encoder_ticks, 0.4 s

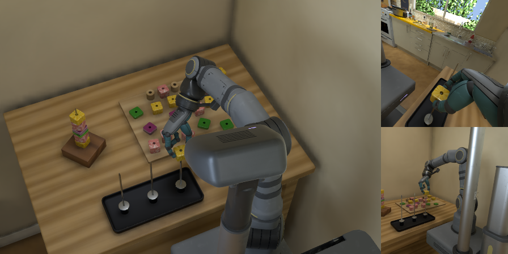R joints 29 8 29 104 32 95 -88, 327 90 192, -43 -3 -90, -6 100 0, 17, tips 13 18 105, 12 59 105, 5 37 53. Torso joints 456. Base. Camera -440 434 1368, 56 -27 -79, -41 -91 2
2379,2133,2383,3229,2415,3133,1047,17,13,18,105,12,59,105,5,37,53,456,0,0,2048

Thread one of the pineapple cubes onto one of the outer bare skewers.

2360,2231,2373,3326,2379,2965,971,2,14,26,103,13,51,104,5,37,54,456,0,0,2048
